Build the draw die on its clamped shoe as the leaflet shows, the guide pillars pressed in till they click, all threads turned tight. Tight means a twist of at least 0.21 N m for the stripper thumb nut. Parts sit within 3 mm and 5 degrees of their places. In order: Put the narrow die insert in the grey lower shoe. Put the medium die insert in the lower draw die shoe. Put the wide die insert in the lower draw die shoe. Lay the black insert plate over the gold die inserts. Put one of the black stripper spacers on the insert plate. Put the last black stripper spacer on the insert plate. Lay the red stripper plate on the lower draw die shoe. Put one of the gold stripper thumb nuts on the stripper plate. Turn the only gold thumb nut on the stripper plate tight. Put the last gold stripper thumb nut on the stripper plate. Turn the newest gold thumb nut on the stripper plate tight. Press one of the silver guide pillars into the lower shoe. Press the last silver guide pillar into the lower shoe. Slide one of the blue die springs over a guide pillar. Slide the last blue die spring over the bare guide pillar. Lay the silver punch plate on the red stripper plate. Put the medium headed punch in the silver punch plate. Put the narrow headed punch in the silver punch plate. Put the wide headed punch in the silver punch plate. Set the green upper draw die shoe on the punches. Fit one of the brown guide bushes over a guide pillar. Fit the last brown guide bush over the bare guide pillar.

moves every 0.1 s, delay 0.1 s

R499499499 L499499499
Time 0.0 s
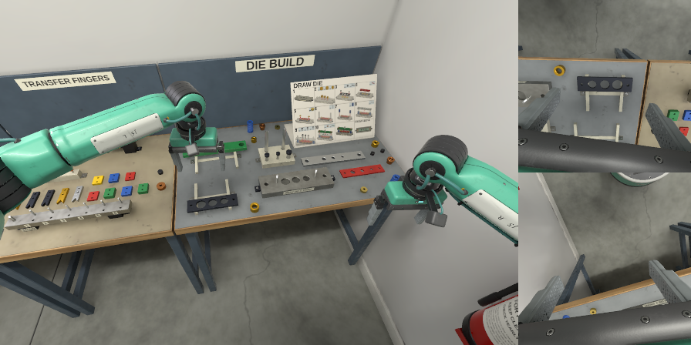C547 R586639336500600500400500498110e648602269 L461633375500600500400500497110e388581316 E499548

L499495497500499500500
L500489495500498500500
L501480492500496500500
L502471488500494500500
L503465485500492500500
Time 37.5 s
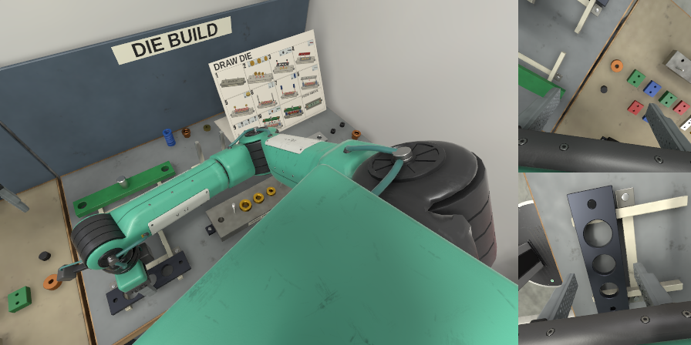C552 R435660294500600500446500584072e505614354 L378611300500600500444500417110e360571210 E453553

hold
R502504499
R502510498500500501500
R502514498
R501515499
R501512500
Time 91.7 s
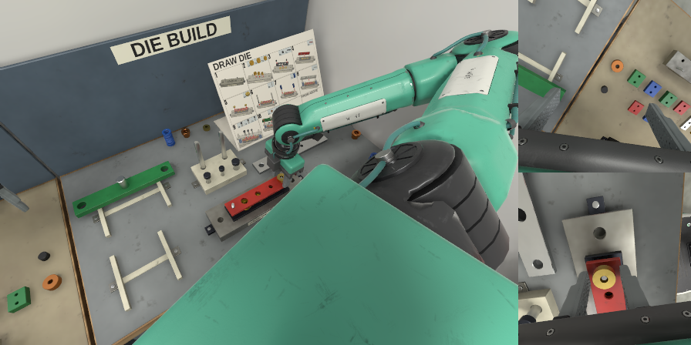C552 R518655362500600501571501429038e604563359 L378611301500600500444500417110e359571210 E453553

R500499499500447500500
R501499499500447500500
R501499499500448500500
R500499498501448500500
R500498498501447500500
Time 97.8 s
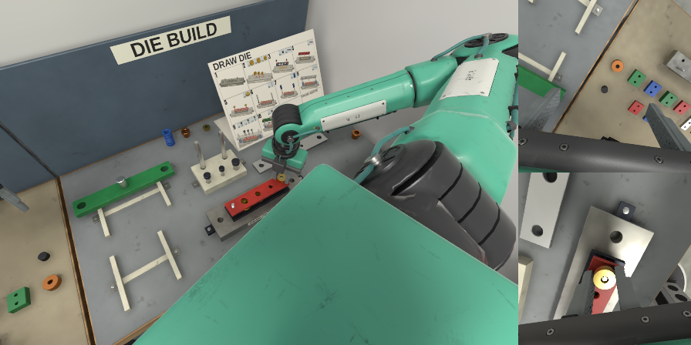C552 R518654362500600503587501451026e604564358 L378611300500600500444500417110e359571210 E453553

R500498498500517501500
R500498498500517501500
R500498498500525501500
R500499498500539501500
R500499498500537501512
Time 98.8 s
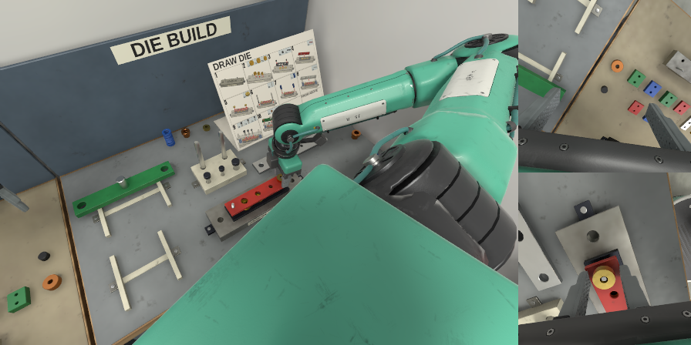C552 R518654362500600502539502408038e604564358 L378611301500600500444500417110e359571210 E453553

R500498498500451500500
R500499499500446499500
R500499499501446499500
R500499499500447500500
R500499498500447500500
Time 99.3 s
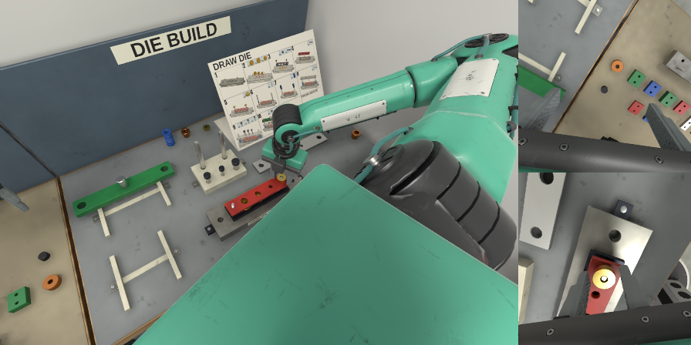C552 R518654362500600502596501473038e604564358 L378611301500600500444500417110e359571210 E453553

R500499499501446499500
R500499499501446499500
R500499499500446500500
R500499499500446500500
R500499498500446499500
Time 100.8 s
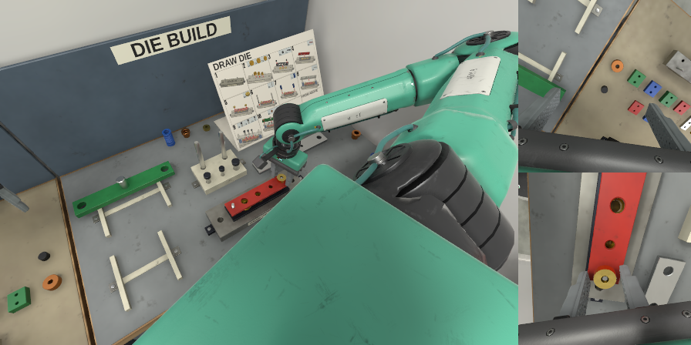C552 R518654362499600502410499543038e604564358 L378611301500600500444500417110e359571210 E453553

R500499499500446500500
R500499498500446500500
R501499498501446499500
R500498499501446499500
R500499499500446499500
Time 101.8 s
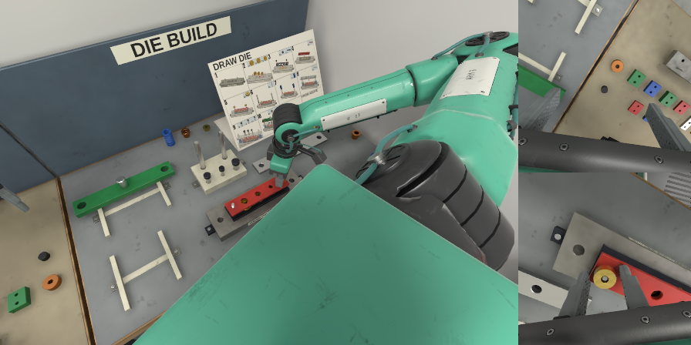C552 R518654362500600501467501406038e604564358 L378611301500600500444500417110e359571210 E453553

hold
R500499499500500500462
hold
hold
hold
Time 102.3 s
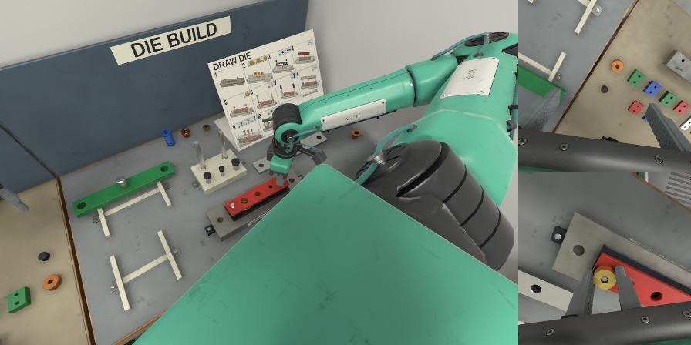C552 R518654362500600501467501406027e604564358 L378611301500600500444500417110e359571210 E453553

R500499499501512500500
R500499499501533500500
R500499499500548500500
R500499499501553500500
R500499499501554500500
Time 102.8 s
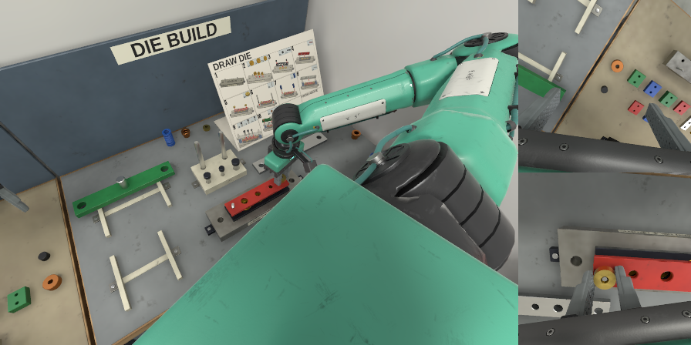C552 R518654362500600501419501442027e604564359 L378611301500600500444500417110e359571210 E453553

R500499499501554500500
R500499499501554500500
R501499499501554500500
R501499499500554500500
R501499499500554500500
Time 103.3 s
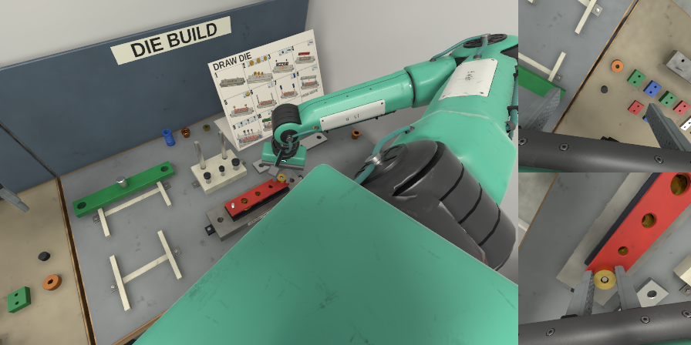C552 R518654362501600501407500536027e604565358 L378611301500600500444500417110e359571210 E453553

R501499499501554500500
R501499499501554500500e499499502
R501499499501554500500
R501499499501554500500
R501499498501554500500
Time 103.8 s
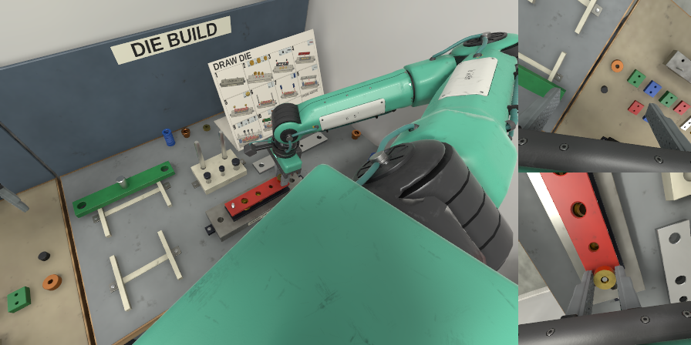C552 R518654362500600501480500598027e604564359 L378611301500600500444500417110e359571210 E453553

R502499498501554500500
R502499498501554500500
R502499498500554500500
R501499498500554500500
R501499498500553500500
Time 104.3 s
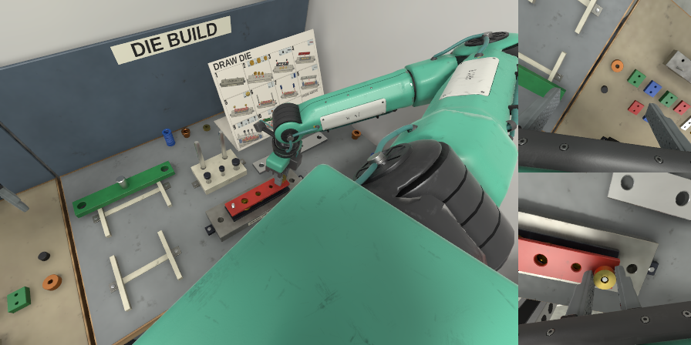C552 R518654362500600501571500571027e604564358 L378611300500600500444500417110e359571210 E453553

R501499498500554500500
R501499497500554500500
R501499497500554500500
R501499497500554500500
R501499497500554500500
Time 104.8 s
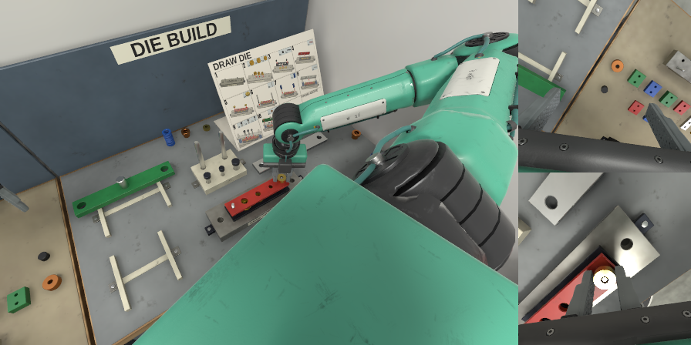C552 R518655362500600501598501479027e604564358 L378611300500600500444500417110e359571210 E453553

R501499497500554500500
R500499497500553500500
R500499498501553500500
R500499498501542500511
R500499498500521501500
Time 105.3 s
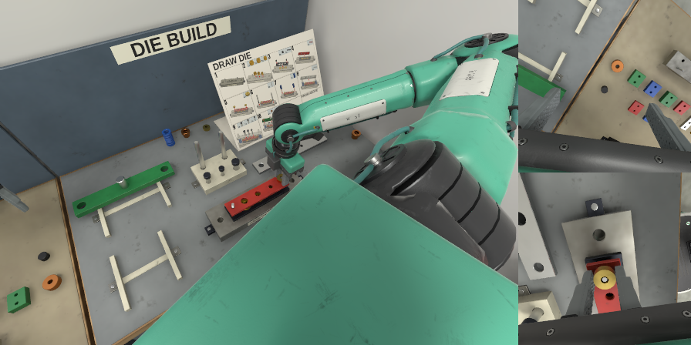C552 R518655362500600501542501409032e604565358 L378611300500600500444500417110e359571210 E453553

R500499498500506501500
hold
R500499499500487500500
R500499499500465500500
R500498499501450500500
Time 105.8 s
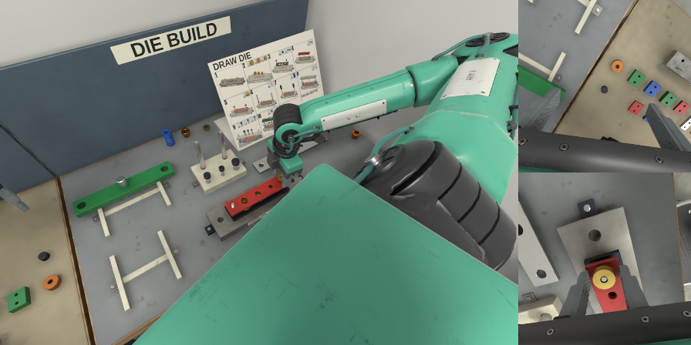C552 R518655362499600501557501418038e604564358 L378611301500600500444500417110e359571210 E453553

R500498498501444500500
R500499498500443499500
R500499499500444499500
R500499499500444500500
R500499499500444500500
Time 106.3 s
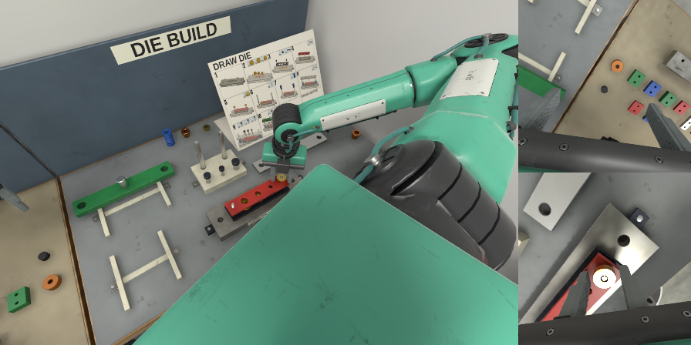C552 R518654362500600501600500507038e604564358 L378611301500600500444500417110e359571210 E453553

R500499498500444500500
R500499499500443500500
R500499499500443500500
R500499499500444500500
R500499498500444500500
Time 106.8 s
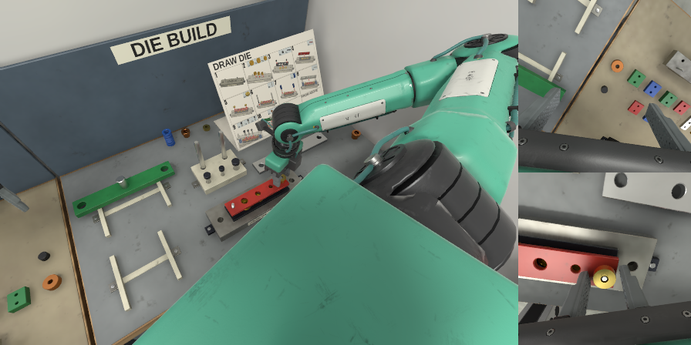C552 R518655362500600501545499590038e604565358 L378611301500600500444500417110e359571210 E453553

R500499498500444500500e498498503
R500499499500456500500
R500498500500478500500
R501499498500494500500
hold
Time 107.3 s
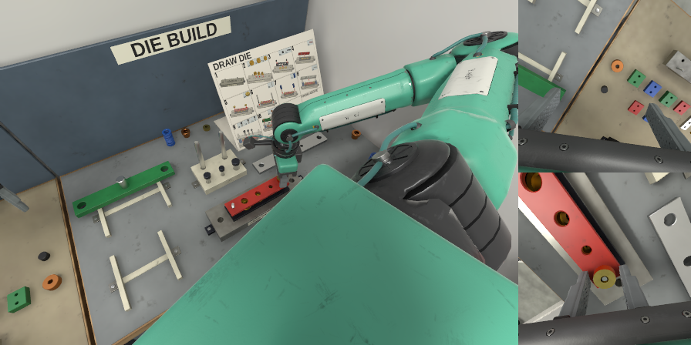C552 R518654362500600501485499599038e604564359 L378611301500600500444500417110e359571210 E453553

hold
R500499498500501500462
hold
R500499499500500500500
hold
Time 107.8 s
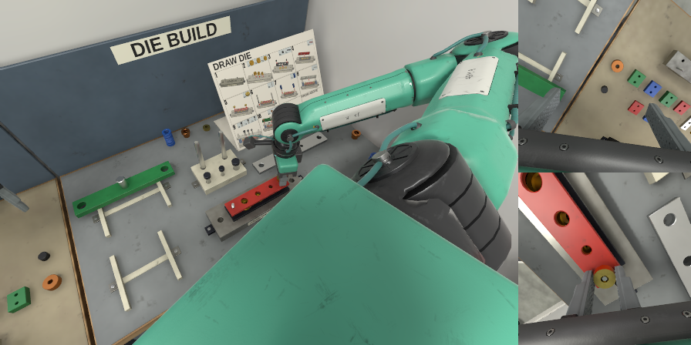C552 R518654362500600501486499599026e604564359 L378611301500600500444500417110e359571210 E453553

R500499498500512500500
R500499498500534500500
R500499498500550500500
R500499498500556500500
R500499498500557500500
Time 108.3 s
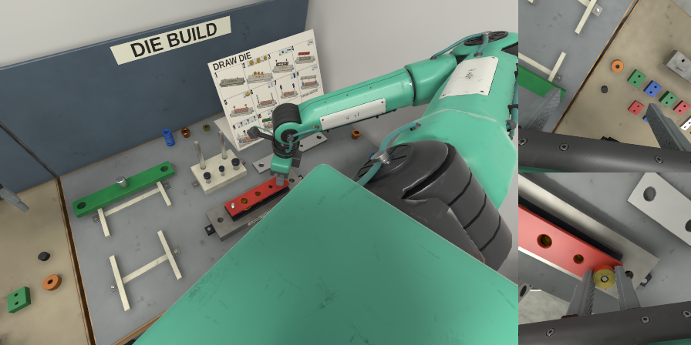C552 R518654362500600501547499588026e604564359 L378611301500600500444500417110e359571210 E453553

R500499498500556500500
R500499498500556500500
R500499498500556499500
R500499498500556499500
R500499498500557500500
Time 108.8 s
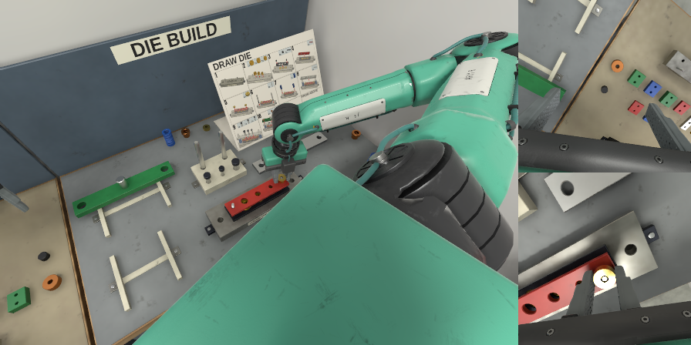C552 R518655362500600500600500505026e604564358 L378611300500600500444500417110e359571210 E453553

R500499498500557500500
R500499498500556499500
R500499498500556499500
R500499498500556500500
R500499498500544500512
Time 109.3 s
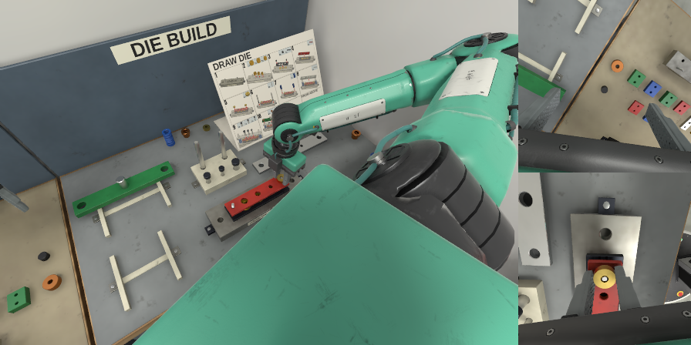C552 R518655362500600500555500416026e604564358 L378611300500600500444500417110e359571210 E453553

R500499498500522500500
hold
hold
R500499499500488500500
R500499499500468500500
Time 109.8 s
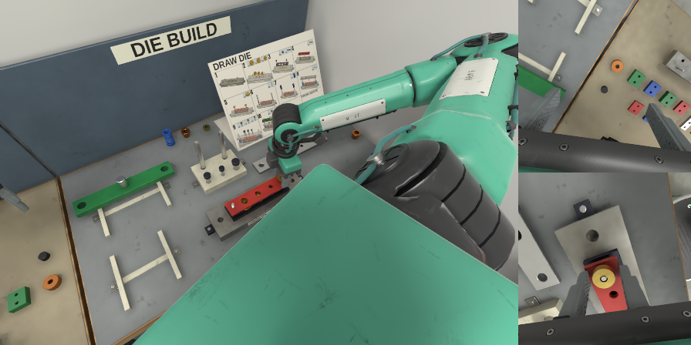C552 R518655362500600500543500410038e604564358 L378611301500600500444500417110e359571210 E453553

R500499499500452500500
R500499499500447500500
R500499499500447500500
R501499499500447500500
R501499499500446500500
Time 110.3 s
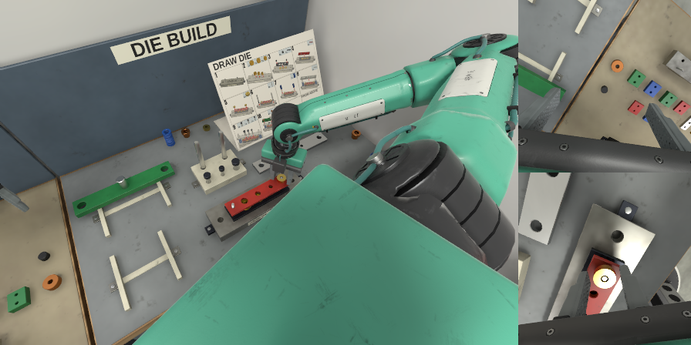C552 R518655362501600500598499481038e604565359 L378611301500600500444500417110e359571210 E453553

R500499498500446500500
R500499498500447501500
R500499499500447501500
R500499499500446500500
R500499498500446500500
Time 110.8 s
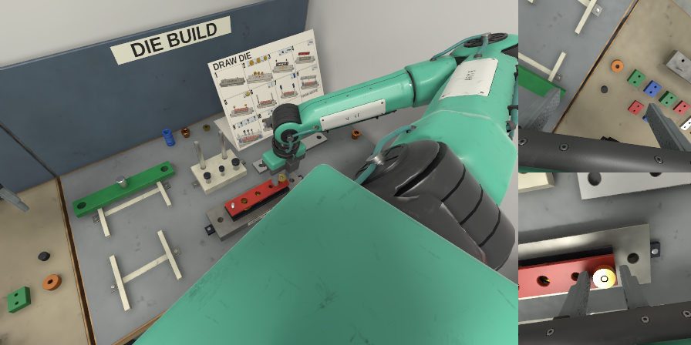C552 R518655362501600500570499572038e604565359 L378611301500600500444500417110e359571210 E453553

R500499499500447500500
R500499499500447500500
R500499498500447500500
R500499498500446501500
R500499499500458500500
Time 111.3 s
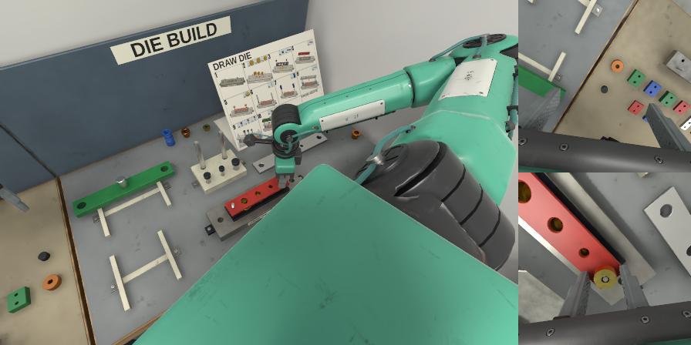C552 R518655362500600501479499598038e604565358 L378611301500600500444500417110e359571210 E453553

R500499499500479500500
hold
hold
hold
R501498499500500500462
hold
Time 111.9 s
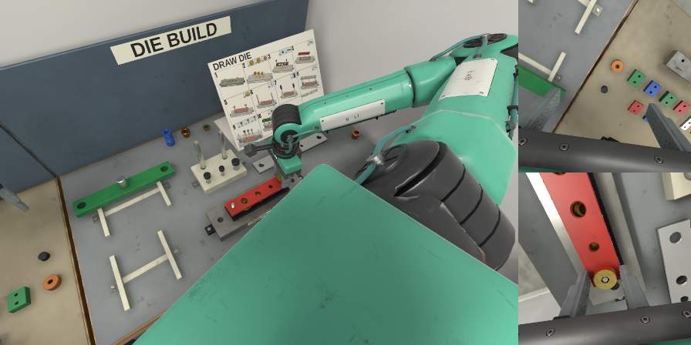C552 R518655362500600501461499592038e604564358 L378611301500600500444500417110e359571210 E453553

R500499498
hold
R500499498500512500500
R500499498500533500500
R500499498500548500500
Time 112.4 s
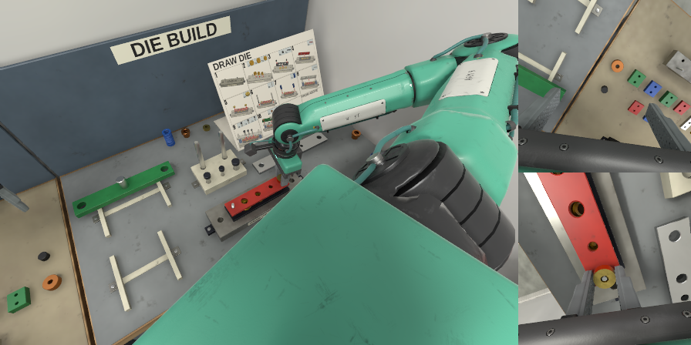C552 R518655362500600501473499596027e604564358 L378611300500600500444500417110e359571210 E453553

R500499498500553500500
R500499498500554500500
R500499498500554500500
R500499498501553500500
R500499498501553500500
